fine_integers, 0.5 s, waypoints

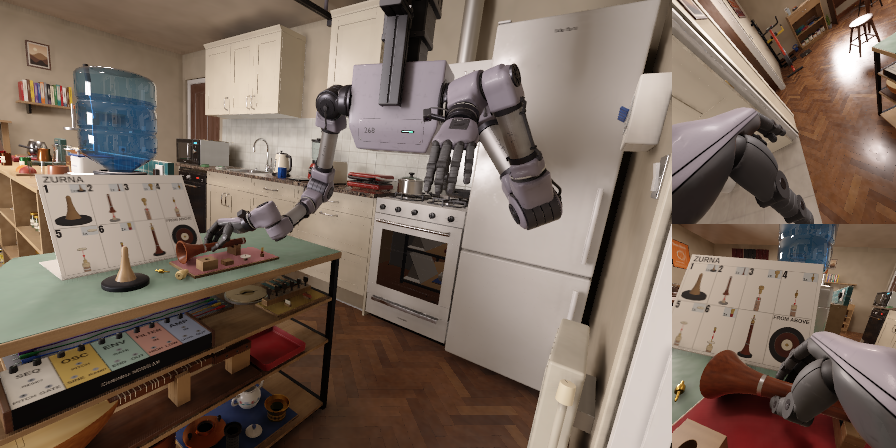R 308 -504 56, 47 -33 -82, -21 -94 26, 21, tips 15 28 124, 22 63 125, 5 64 125, -12 60 122, -31 60 110. L 403 224 341, 0 0 -100, -100 0 0, 96, tips 15 12 123, 26 -105 124, 5 -106 125, -16 -106 122, -40 -102 103. Base. Camera 1084 338 377, -88 -43 -20, -46 89 8
30821,-50359,5554,27201,-1952,7452,2083,1486,2803,12368,2193,6346,12486,500,6426,12458,-1190,5978,12166,-3084,6030,10957,40336,22410,34118,22191,-22237,67,9600,1502,1200,12308,2592,-10543,12444,500,-10619,12530,-1611,-10633,12169,-3972,-10203,10318,0,0,0

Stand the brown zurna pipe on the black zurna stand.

30827,-50330,9614,27197,-1951,7446,593,1686,4805,11773,2092,5192,12169,500,6031,12362,-1191,5738,12086,-3029,6045,10954,40340,22397,34119,22191,-22236,69,9600,1503,1197,12309,2592,-10543,12444,500,-10619,12530,-1612,-10633,12169,-3972,-10203,10318,21,-25,3
